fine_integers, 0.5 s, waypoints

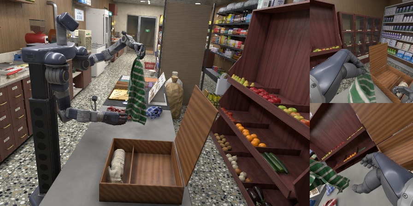R 434 -180 223, 32 91 -27, 94 -33 0, 70, tips 15 4 124, 21 89 125, 4 90 125, -13 90 121, -28 91 108. L 514 105 552, 5 -74 -67, -91 25 -34, 0, tips 13 -43 125, 21 -51 126, 4 -51 127, -13 -47 122, -28 -49 109. Base. Camera 595 -1397 745, 4 94 -33, 100 -1 8
43399,-17962,22322,-16878,-11942,-12789,7026,1476,413,12411,2080,8927,12531,380,8952,12550,-1251,8966,12128,-2776,9115,10833,51438,10542,55203,13965,-21390,9910,0,1337,-4277,12548,2131,-5150,12602,407,-5064,12685,-1266,-4689,12206,-2811,-4888,10876,0,0,0

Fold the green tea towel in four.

43401,-17762,22122,-16896,-11931,-12794,7082,1449,425,12366,2172,9004,12600,338,8948,12556,-1265,8901,12171,-2774,9119,10831,51438,10542,55403,13960,-21357,9947,28,1706,-6769,11568,2032,-3913,12083,457,-4123,12249,-1265,-4679,12203,-2794,-4876,10870,-7,1,-4
